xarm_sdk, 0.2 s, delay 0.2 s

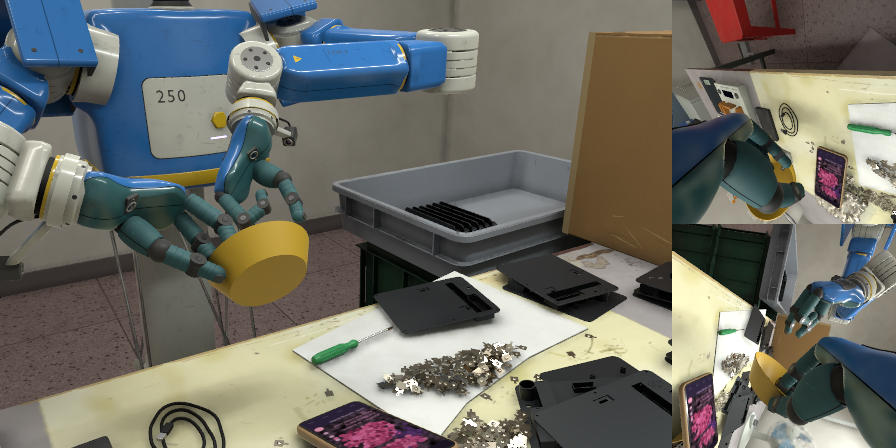R 631 -144 930, 68 50 -54, -53 84 12, 0, tips 15 39 124, 21 51 126, 4 53 125. L 541 -33 926, 86 23 -45, 4 85 52, 12, tips 15 -27 124, 15 -66 126, 6 -44 74. Base. Camera 1134 -313 1155, -81 48 -33, 51 86 0
right.set_servo_cartesian([630.6, -143.9, 930.2, 167.6, 56.5, -158.1])
right.set_gripper_position(0)
right.move_thumb(15.1, 39.4, 124.2)
right.move_index(21.0, 51.0, 125.8)
right.move_middle(3.7, 52.8, 124.8)
left.set_servo_cartesian([541.0, -32.5, 926.2, 130.9, 46.7, 137.2])
left.set_gripper_position(110)
left.move_thumb(14.8, -27.3, 124.0)
left.move_index(15.3, -66.1, 125.6)
left.move_middle(6.2, -43.5, 74.2)
base.move(0.0, 0.0, 0.0)

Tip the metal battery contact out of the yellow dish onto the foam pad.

right.set_servo_cartesian([630.6, -143.7, 930.4, 167.5, 56.5, -158.1])
right.move_thumb(19.9, 61.2, 115.1)
right.move_index(19.5, 36.4, 119.6)
right.move_middle(4.2, 46.8, 121.7)
left.set_servo_cartesian([535.8, -41.3, 912.6, 112.1, 38.2, 114.4])
left.set_gripper_position(118)
left.move_thumb(14.9, -26.6, 124.1)
left.move_index(15.0, -66.7, 125.3)
left.move_middle(6.1, -43.4, 74.5)
base.move(-0.1, -0.2, 0.0)
